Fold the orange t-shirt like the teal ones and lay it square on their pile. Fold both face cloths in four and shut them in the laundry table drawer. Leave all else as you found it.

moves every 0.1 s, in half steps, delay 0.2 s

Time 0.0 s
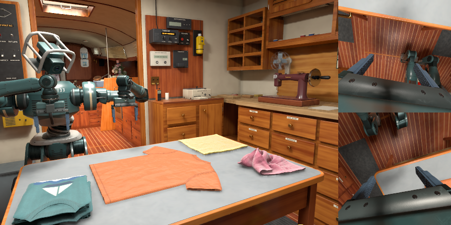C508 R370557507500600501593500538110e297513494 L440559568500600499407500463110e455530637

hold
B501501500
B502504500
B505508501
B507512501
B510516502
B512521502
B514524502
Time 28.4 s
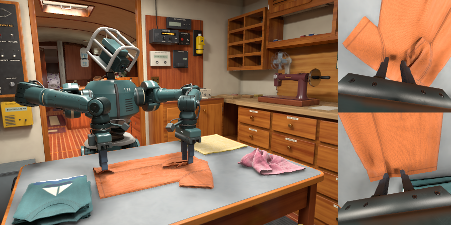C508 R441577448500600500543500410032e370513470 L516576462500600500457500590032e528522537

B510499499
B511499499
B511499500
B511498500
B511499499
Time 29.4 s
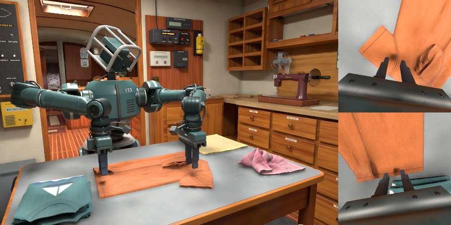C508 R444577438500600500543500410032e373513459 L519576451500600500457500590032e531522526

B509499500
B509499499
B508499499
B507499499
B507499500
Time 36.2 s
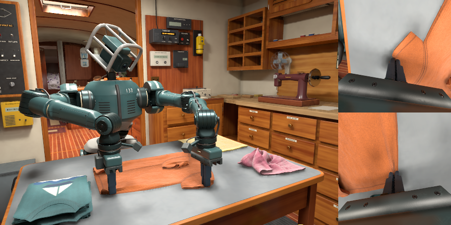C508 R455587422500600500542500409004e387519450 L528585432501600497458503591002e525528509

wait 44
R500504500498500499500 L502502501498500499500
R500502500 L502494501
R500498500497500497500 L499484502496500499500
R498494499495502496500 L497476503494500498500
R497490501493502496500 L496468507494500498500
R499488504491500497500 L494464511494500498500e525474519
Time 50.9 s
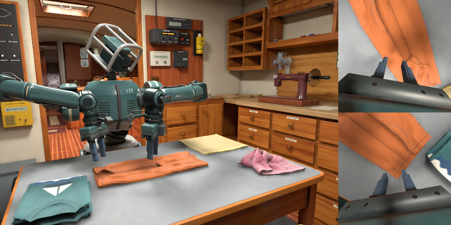C508 R433575465514599496467501406038e353505456 L483570457496600504534498594038e532517515

R500500500498530495500 L455502470497530503500e457500471
R500502500499528497500 L451504470497528501500e453500471
R500504500500528500500 L445508470498528499500
R500506500500528500500e513490498 L438510470498528499500
R502508501500528500500 L436512470498528499500
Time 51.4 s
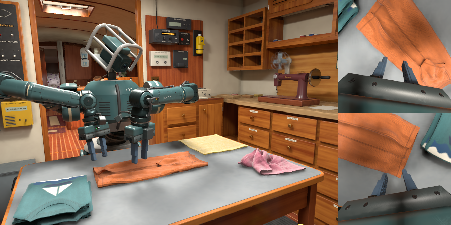C508 R433575466516598488441500419041e353504457 L471570449495600503559500581041e520518507

R502508501500526500500 L436514470498526499500
R499510502500526500500 L438516470500526500500
R500512500500528500500 L442518472500528500500
R500512500500528500500 L450518474498528499500
R502512501500528500500 L457518479497528501500
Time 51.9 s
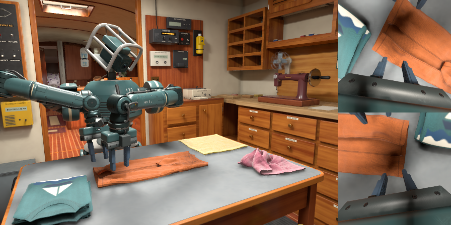C508 R433577466512598485423500436041e357502456 L455573441497600504577500564041e502521500

R500512500500526500500 L469518485497526501500
R500512500501524498500e513494500 L480516491498524499500
R500512500501516498500e511500499 L489516494500516500500
R500512500500506500500e507504498 L496516499
R500512500 L500516500
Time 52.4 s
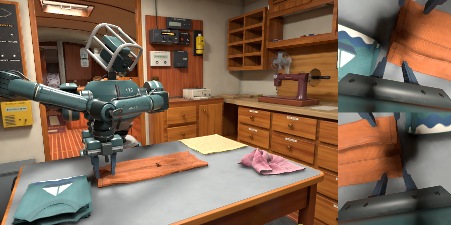C508 R433580466508598483410500457041e361503455 L445578437498600505590500543041e489525497

R500512500 L500514500
R499512502 L500512500
R500514500 L500514500
R500516500 L500516500500500500497
R500514500500500500497 L500514500500500500496
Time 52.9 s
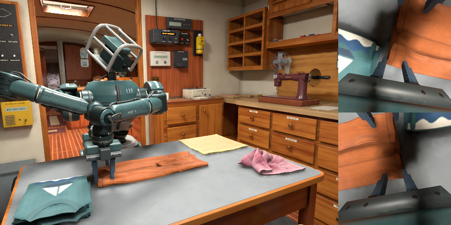C508 R433583466508598482409500459041e362504454 L444582436498600505591500541041e488527497

R500510500 L500510500500500500509
hold
hold
hold
hold
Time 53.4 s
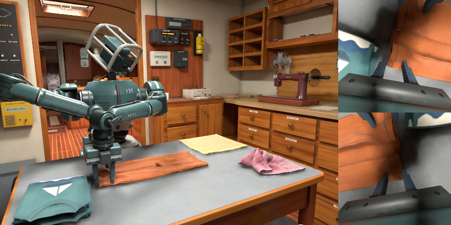C508 R433586466508598482409500459038e362505454 L444585436498600505591500541039e488528497

R500500500500500500503
hold
hold
R500500500500500500497
hold
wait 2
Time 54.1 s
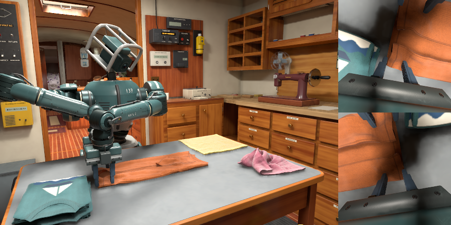C508 R433586466508598482409500459041e362505454 L444584436498600505591500541039e488528497

hold
R502492501e502500501 L502492501e502488501
R502486501e497488503 L502486501
R502486501500500500503e499488504 L504484501
R502492501 L504490501
R504498501 L506496502
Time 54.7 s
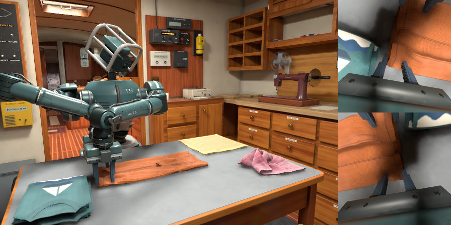C508 R433584466508598482409500460038e362505454 L445583436498600505591500541039e488527497

R506502502 L506500502
R506504502 L506504502
R504506501 L506506502
R502506501 L503508503
R500506500 L502508501
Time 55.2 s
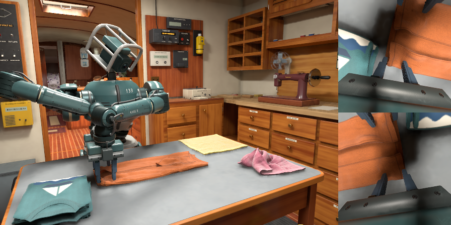C508 R434584466508598482409500459041e364504454 L446582437498600505591500541039e490526497

R500508500500500500497 L500510500
R500510500 L500510500
R500510500 L500510500
R500508500 L500512500
R500506500
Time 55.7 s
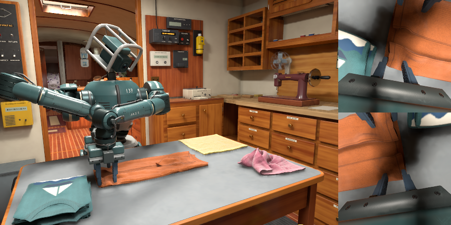C508 R434586466508598482409500459038e364505454 L446584437498600505591500541039e490527497

hold
R500504500502500501503 L500506500500500500500
hold
hold
hold
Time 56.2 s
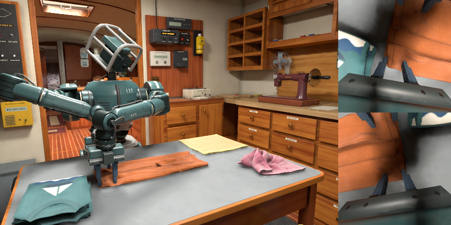C508 R434586466508598482409500459040e365505453 L446585437498600505591500541039e490528497

hold
R498504499500500500493 L499506502500500500495
R498506499
L500506500
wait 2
R500506500500500500496 L500506500501500503495
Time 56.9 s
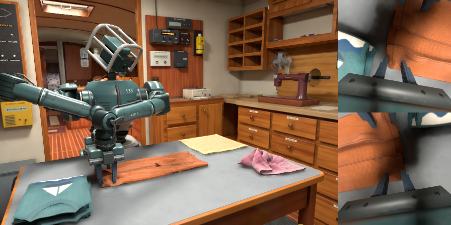C508 R434586466508598482409500459034e365505453 L446585437499600504591499541035e490528497

hold
hold
hold
R500506500503500499495 L498506499500500500495
hold
hold
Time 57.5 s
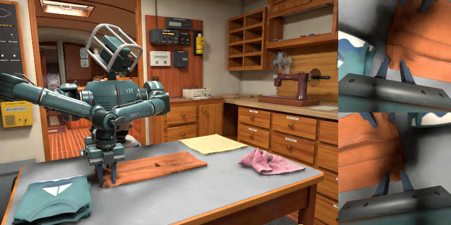C508 R434586466508598482409499459030e365505453 L446585437498600505591500541030e490528497

hold
R498506499500500500495 L500506500499500502496
hold
hold
L498506499502500501500
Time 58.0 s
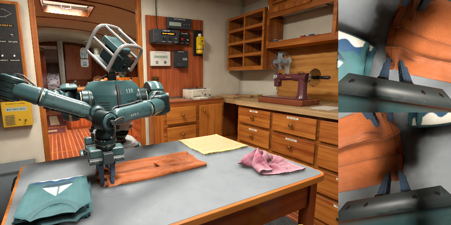C508 R434586466508598482409500459021e364506453 L446585437498600504591500541021e491528497

R500506500502500501495 L498506499502500501495
hold
hold
hold
R498506499500500500495 L500506500500500500495
